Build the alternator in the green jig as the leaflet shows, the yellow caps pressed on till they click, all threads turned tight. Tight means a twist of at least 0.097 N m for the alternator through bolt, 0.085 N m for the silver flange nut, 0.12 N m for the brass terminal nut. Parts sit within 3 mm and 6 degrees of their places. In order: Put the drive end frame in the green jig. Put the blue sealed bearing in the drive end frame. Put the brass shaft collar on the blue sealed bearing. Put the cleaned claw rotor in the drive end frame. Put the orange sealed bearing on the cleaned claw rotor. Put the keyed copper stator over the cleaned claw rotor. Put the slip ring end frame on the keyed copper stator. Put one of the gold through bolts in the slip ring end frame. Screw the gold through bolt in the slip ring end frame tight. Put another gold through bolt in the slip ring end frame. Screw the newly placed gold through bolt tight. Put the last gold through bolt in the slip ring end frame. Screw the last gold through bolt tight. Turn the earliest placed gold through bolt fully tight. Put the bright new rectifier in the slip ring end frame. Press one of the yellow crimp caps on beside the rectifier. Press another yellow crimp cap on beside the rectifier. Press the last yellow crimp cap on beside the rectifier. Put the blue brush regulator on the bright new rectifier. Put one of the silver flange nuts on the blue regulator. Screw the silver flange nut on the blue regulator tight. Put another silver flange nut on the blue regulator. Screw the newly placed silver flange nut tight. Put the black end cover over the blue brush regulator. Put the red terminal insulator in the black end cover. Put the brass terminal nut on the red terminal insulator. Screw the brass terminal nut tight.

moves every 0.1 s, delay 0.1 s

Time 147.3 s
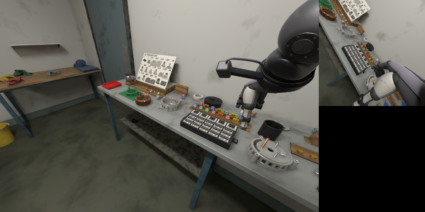C532 R557544311499600500547500588081t513489603i520589604m505590605r492534556e585532233 E528531

R499473500e501473500
R499472500e500472500
R499473500e500472500
R499472500e500472500
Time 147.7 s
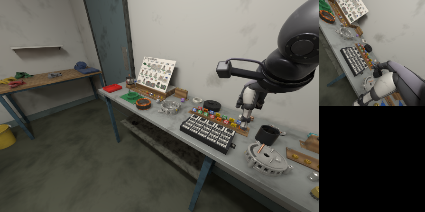C532 R557544311499600500547500588081t513489603i520589604m505590605r492534556e585532233 E528531

R499471500e500472500
R499471500e500472500
R499471500e500472500
R498472500e500472500
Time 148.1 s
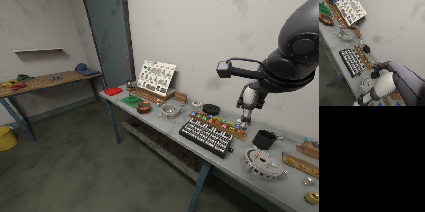C532 R557544311499600500547500588081t513489603i520589604m505590605r492534556e585532232 E528531

R498472500e500472500
R498473500e500472500
R499472500e500472500
R499472500e500472500
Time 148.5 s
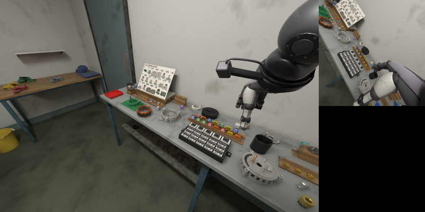C532 R557544311499600500547500588081t513489603i520589604m505590605r492534556e585532232 E528531

R499471500e500472500
R499472500e500472500
R499473500e501473500
R499477500e502474499
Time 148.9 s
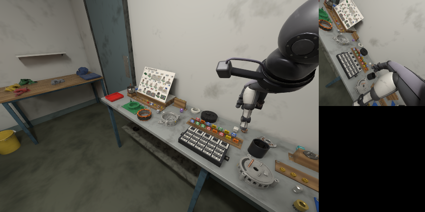C532 R557544311499600500547500588081t513489603i520589604m505590605r492534556e585532232 E528531

R499482500e503478499
R499489501e502485499
R499494501
hold
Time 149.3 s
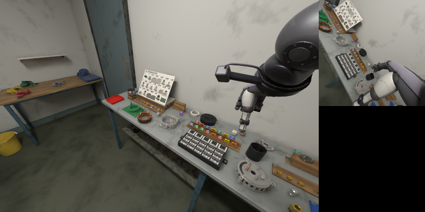C532 R557546311499600500547500588081t513489603i520589604m505590605r492534556e586531232 E528531

hold
hold
E493505
E471520
E439542
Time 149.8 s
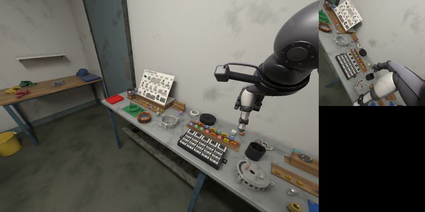C532 R556546312499600500546500589081t513489603i520589604m505590605r492534556e586531233 E528532

E407563
E390575
E393572
E418556
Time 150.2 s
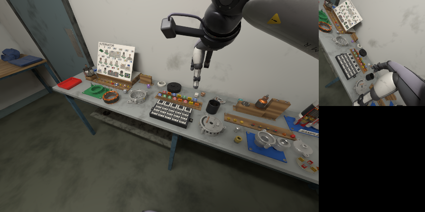C546 R524541326499600500512500599081t513489603i520589604m505590605r492534556e579526263 E507546

hold
hold
hold
hold
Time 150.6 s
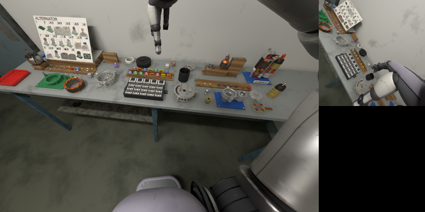C555 R502538329500600500490500599081t513489603i520589604m505590605r492534556e570523280 E495554

hold
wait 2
B500501500
B501503500
B503507499
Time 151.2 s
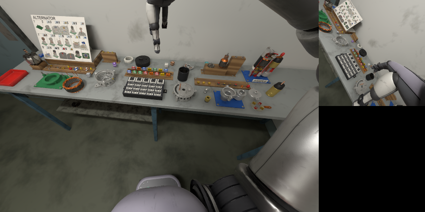C555 R502538329499600500490500599081t513489603i520589604m505590605r492534556e570523280 E494554

B505512498
R497500500 B507517497
B509522497
B511526497
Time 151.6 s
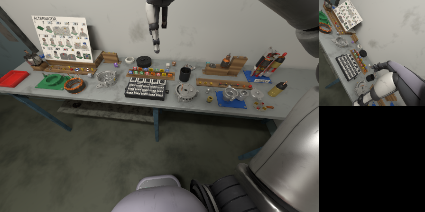C555 R501538329499600500490500599081t513489603i520589604m505590605r492534556e570523280 E494554

B512530496
B514534495
B515538495
B517541495
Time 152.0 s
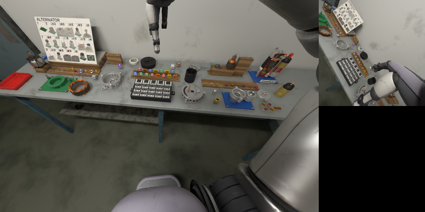C555 R502538329499600500490500599081t513489603i520589604m505590605r492534556e571523280 E494554

B519545494
B521549493
B521552493
B522555493
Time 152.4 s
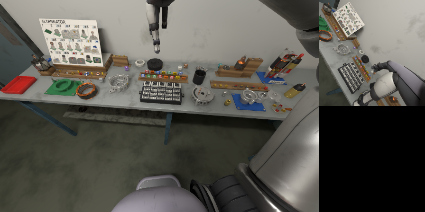C555 R502538329499600500490500599081t513489603i520589604m505590605r492534556e572523279 E494554

B524558492
B526561491
B526563491
B527566491
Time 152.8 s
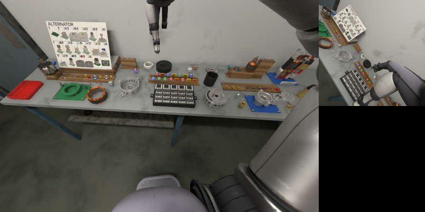C555 R502538329499600500490500599081t513489603i520589604m505590605r492534556e573523279 E494554

B528568491
B529569491
B529570491
B530572490
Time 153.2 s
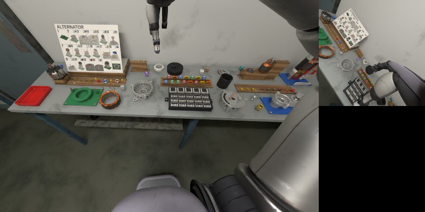C555 R502538329500600500490500599081t513489603i520589604m505590605r492534556e573523279 E494554

B530574490
B531574490
B531574490
B531574490
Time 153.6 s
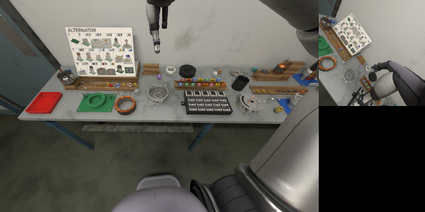C555 R502538329500600500490500599081t513489603i520589604m505590605r492534556e574523279 E494554

B531574490
B531574490
B531573490
B530573490
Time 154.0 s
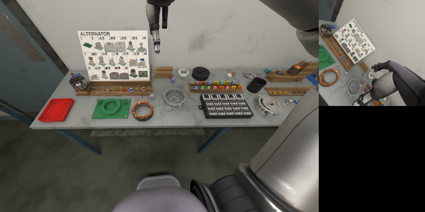C555 R502538329499600500490500599081t513489603i520589604m505590605r492534556e574523279 E494554

B529571490
B529570491
B528568491
B527566491
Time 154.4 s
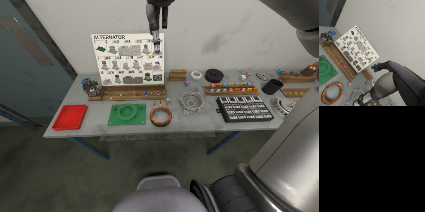C555 R502538329500600500490500599081t513489603i520589604m505590605r492534556e573523279 E494554

B526564491
B526561492
B525559492
B523556492
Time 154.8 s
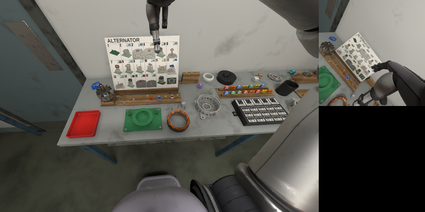C555 R502538329500600500490500599081t513489603i520589604m505590605r492534556e573523279 E494554

B521553493
B520549494
B519546494
B518543494
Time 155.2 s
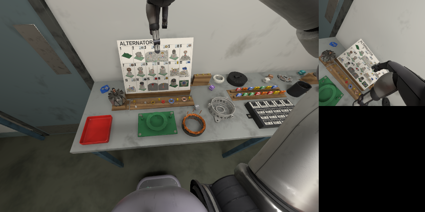C555 R502538329500600500490500599081t513489603i520589604m505590605r492534556e573523279 E494554

B516539494
B514534495
B512530496
B511527497
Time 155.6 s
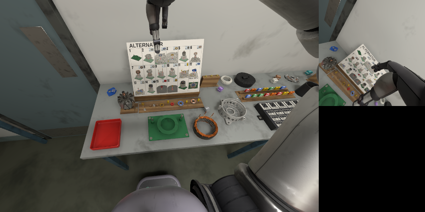C555 R502538329500600499490501599081t513489603i520589604m505590605r492534556e572523279 E494554

B509523497
B508518497
B506513498
B504509499
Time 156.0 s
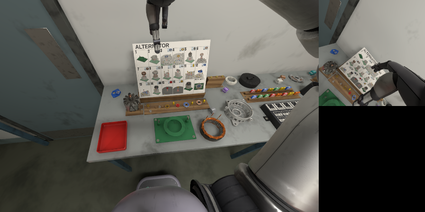C555 R502538329500600499490500599081t513489603i520589604m505590605r492534556e571523280 E494554

hold
hold
hold
hold
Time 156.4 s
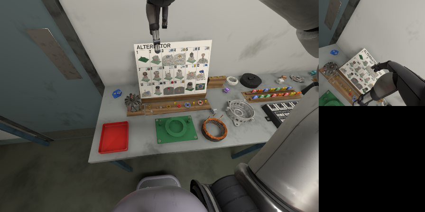C555 R502538329500600500490500599081t513489603i520589604m505590605r492534556e570523280 E494554

hold
hold
hold
R499499502501500501500
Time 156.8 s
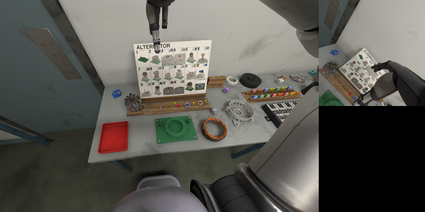C555 R502538329500600500490500599081t513489603i520589604m505590605r492534556e570523280 E494554

R499498507503501502500
R499497515507502504500
R498496524510503506500
R498494532514504508500e506509507
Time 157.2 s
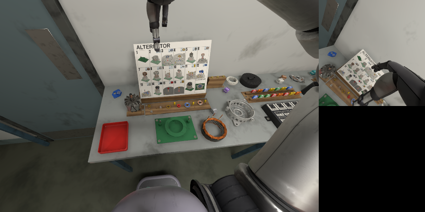C555 R502537332497600504491496599081t513489603i520589604m505590605r492534556e570523280 E494554

R499491539518504510500e507511509
R500488545522503512500e509514510
R501485550526503513500e511515510
R503481552528501514500e512517510
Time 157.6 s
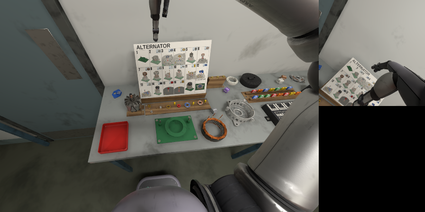C555 R501534346486596523497476597081t513489603i520589604m505590605r492534556e572526283 E494554

R503478552531500514500e513519511
R504476550533497514500e514522511
R503476545535494512500e515524511
R502478538535490510500
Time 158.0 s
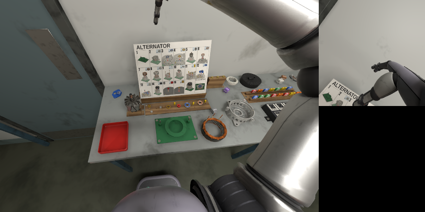C555 R502527364472580553503445583081t513489603i520589604m505590605r492534556e576532286 E494554

R500482529535487506500
R497489520534483502500
R494498512532480498500e517529506
R494510505529477493500e518531505
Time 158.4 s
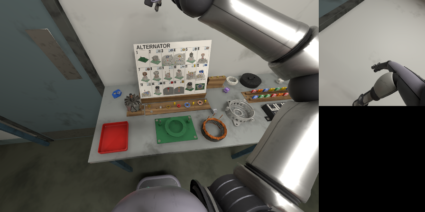C555 R502521374457552574497418557081t513489603i520589604m505590605r492534556e581540289 E494554

R501523501524477489500e520532502
R517537503518480487500e525536497
R541552510511485485500e530539490
R568568518503491484500
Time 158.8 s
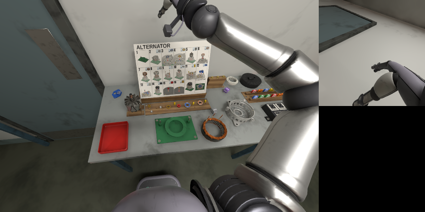C555 R503528376444538574477407530081t513489603i520589604m505590605r492534556e587550290 E494554

R591583521494497482500e537541473
R607596517485501482500e536541468
R618606509477506482500e534535461
R624612497470510482500e531531457
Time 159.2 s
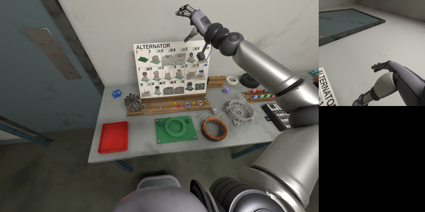C555 R532555382449552569460415534081t513489603i520589604m505590605r492534556e598563283 E494554

R627611483465514483500e527525456
R627607469462517483500e522519457
R623598457461520484500e518512458
R616586448462522486500e514508461
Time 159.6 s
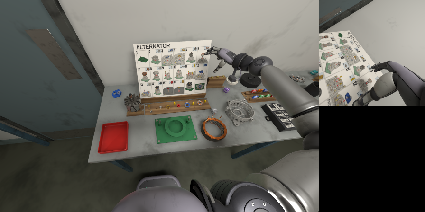C555 R574591377471582549454443568081t513489603i520589604m505590605r492534556e607573269 E494554

R605572443465523487500
R592558442468522489500
R577544445473520490500
R561532452478517492500
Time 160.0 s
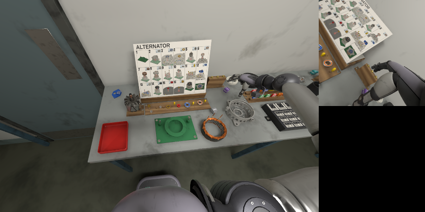C555 R608615358491598518469480593081t513489603i520589604m505590605r492534556e611575257 E494554

R544522463484513494500
R527512476490509496500
R513505487
hold
